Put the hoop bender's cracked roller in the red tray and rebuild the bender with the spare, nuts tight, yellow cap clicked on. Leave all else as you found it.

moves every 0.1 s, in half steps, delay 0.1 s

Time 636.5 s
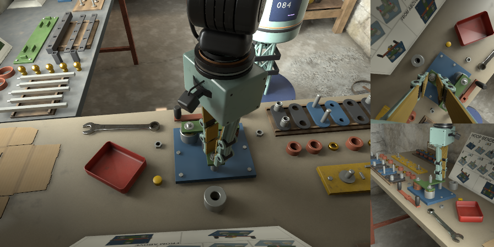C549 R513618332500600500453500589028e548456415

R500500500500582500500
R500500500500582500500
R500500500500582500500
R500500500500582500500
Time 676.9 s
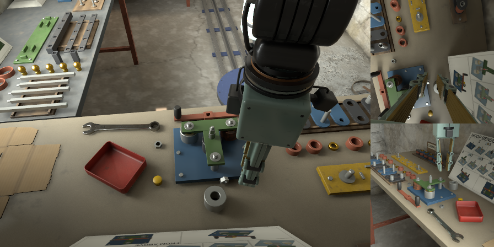C549 R529614317499600500475500403032e559460408

hold
hold
R496498505500502500523
R493498513500506500500
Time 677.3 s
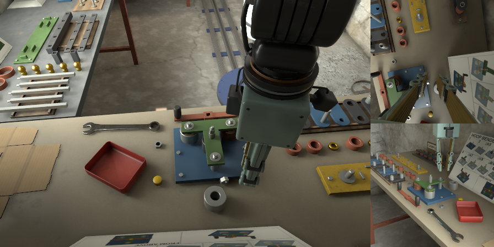C549 R529614317500600500475500403032e558461408

R485494528500520500500
R478492540500536500500
R472490550500554500500
R470492556500568500500
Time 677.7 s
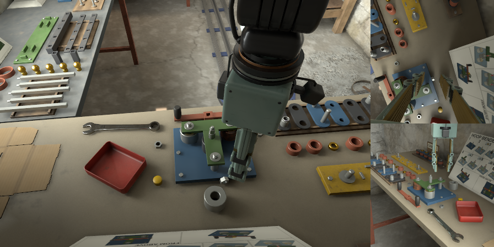C549 R525612325500600500451499413055e555455413

R469492558502574499500
R469492558502574499500
R468496557502574499500
R469500558502574499500
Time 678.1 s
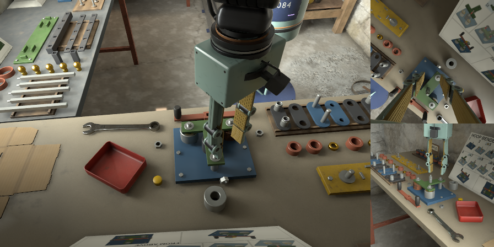C549 R519611336500600499416499446055e552449418

R471512553502566499500
R475522547504556498500
R482536530504536500500
R493544513503516501500
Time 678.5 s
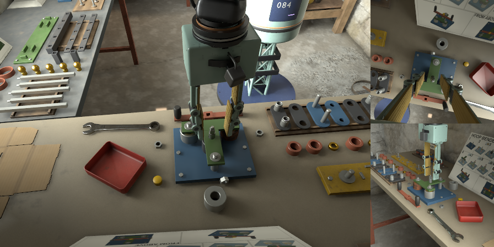C549 R513614346501600499401501490055e547445423

R499534503
R498518501501500502460
R500508500500498500460
R502504499500498500460
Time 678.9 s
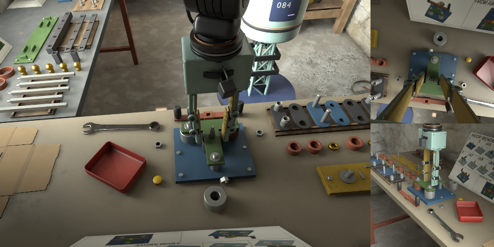C549 R512621347500600500400500493054e545449420

R500500500500500500460
R500498500500500500460
R500500500500500500490
R500500500500500500490
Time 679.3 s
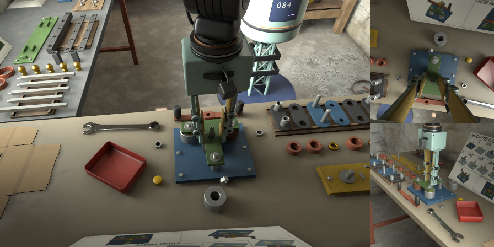C549 R512621347500600500400500493039e545450420

R500500500500500500490
hold
hold
hold
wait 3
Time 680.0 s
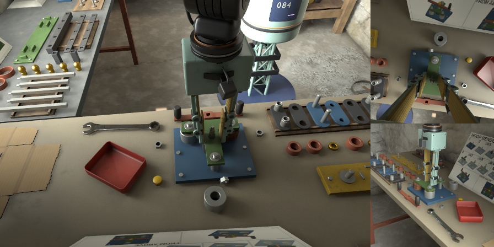C549 R512621347500600500400500493039e545450420

R500492500
R500484500
R500466500
R500448500
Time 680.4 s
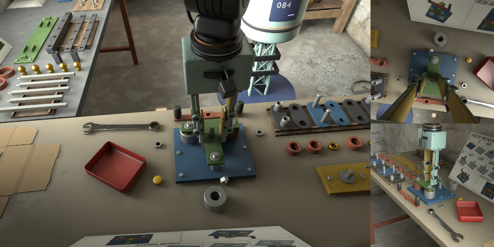C549 R512619347500600500400500493039e546448422

R500430500
R501426497500502500500
R511440495502506499500
R520458487503512501500
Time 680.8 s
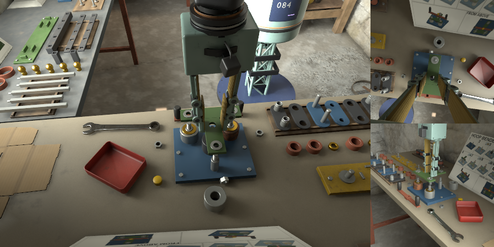C549 R513606347500600499400500494039e548440426

R530476480503518501500
R539488475500520500500
R541498475500522500500
R537504476500524500500
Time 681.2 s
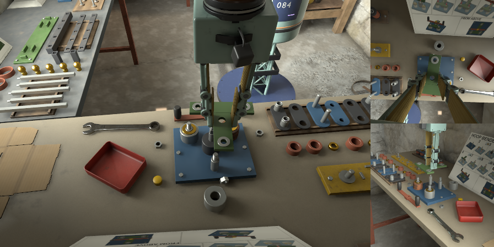C549 R518602343500600500400500506039e552439425

R536506477499522498500
R533508481499522498500
R533510481499524498500
R533512481500524500500
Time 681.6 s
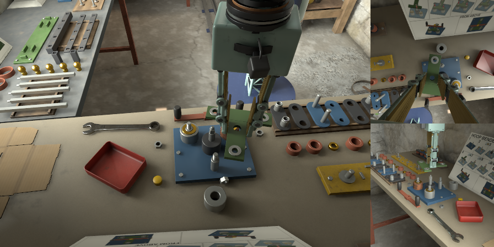C549 R526603339500600500403500523039e557441422

R531514482500522500500
R531514482500522500500
R530514480500522500500
R530516480500524500500
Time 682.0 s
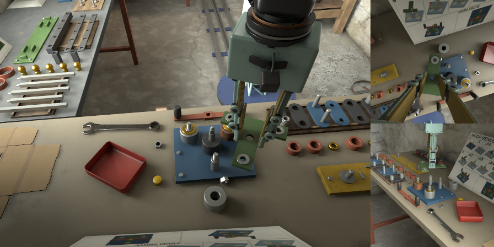C549 R533607335500600500408500540039e560444418

R528520484497524499500
R528520484497522499500
R528520484499522498500
R528522484500522500500
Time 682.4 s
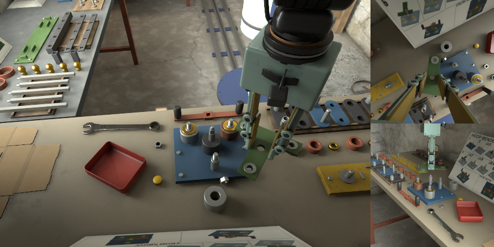C549 R540612330500600500418500558039e564449414

R526526485500522500500
R524524485500524500500
R524524485499524498500
R526530485499522498500
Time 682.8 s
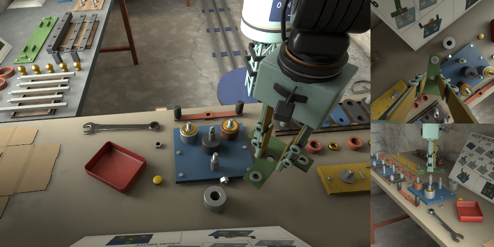C549 R545618327500600500430500571039e567454410

R524540485500522500500
R522548486500522500500
R516550492498516501500
R509546495497508499500
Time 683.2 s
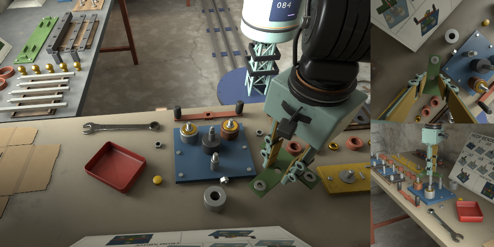C549 R550627324500600501441499581039e569460406

R504530498
R500516500
R500502500
hold
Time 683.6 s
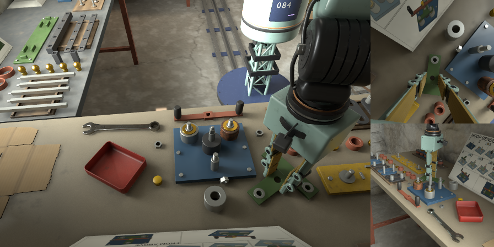C549 R551635323500600500444501583039e569465403

hold
hold
R500502500500500500511
hold
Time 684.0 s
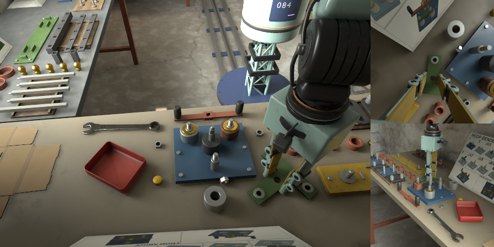C549 R551635323500600499444500583039e569465403

hold
R499500503
R498498501
R500492500
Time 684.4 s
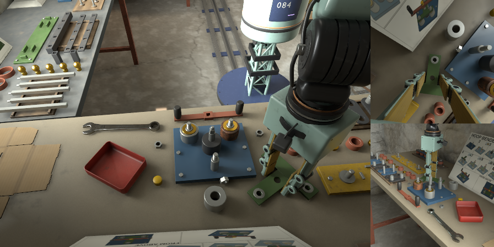C549 R551635324500600500444500583050e569465403

R500478500
R499462503
R490448512500500500494
R479442529
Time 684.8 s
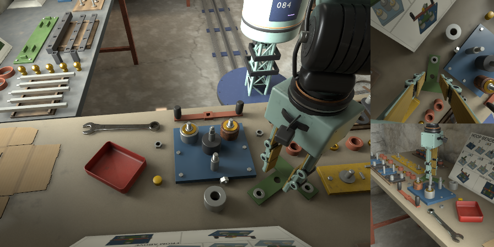C549 R551629324500600499444501583050e569461405

R466438547
R454438564
R446444575
R442448579
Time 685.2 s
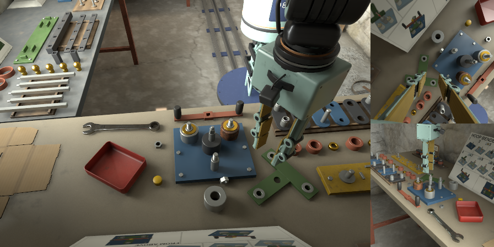C549 R543616335500600498444502583044e566448414

R442454579
R440460580
R447476572
R458498558
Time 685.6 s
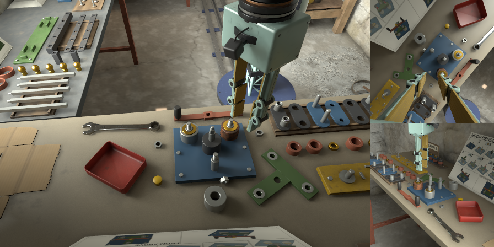C549 R529606353500600497444502583044e557433428

R475528535
R488554515
R497566504
R500560500
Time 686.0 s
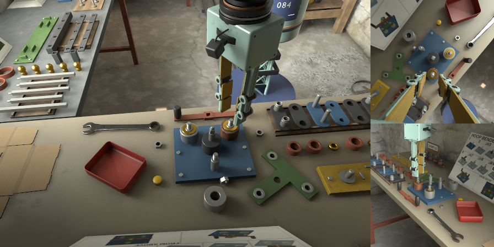C549 R525614358501600499444501583044e553436428

R501544502
R500528500
R500514500
hold
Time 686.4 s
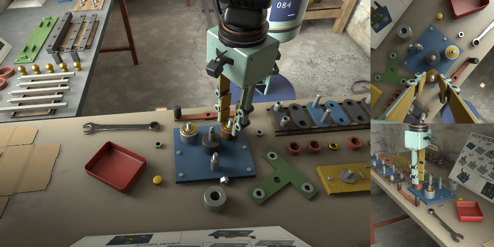C549 R525622358500600500444500583044e552442423

R500504500500500500489
hold
hold
hold
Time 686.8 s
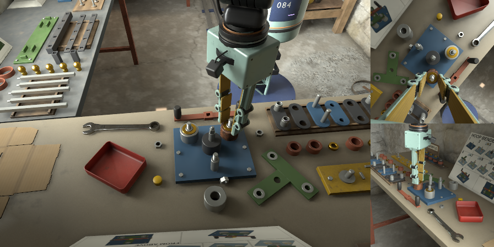C549 R525622358500600500444500583036e552442423

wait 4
R500498500
R500488500
R499468498
R499450498
